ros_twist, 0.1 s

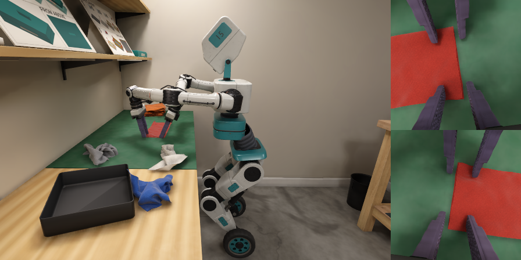R 440 132 19, 41 -6 -91, 1 -100 7, 38. L 546 132 18, -20 -7 -98, 0 100 -7, 39. Base. Camera 172 1336 443, 6 -95 -31, -100 -7 2

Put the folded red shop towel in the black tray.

right_twist: {linear: {x: 0.000, y: 0.000, z: -0.011}, angular: {x: 0.00, y: 0.00, z: 0.00}}
right_gripper: {position: 0.038}
left_twist: {linear: {x: -0.009, y: -0.005, z: -0.019}, angular: {x: 0.00, y: 0.00, z: 0.00}}
left_gripper: {position: 0.039}
cmd_vel: {linear: {x: 0.000, y: 0.000}, angular: {z: 0.00}}
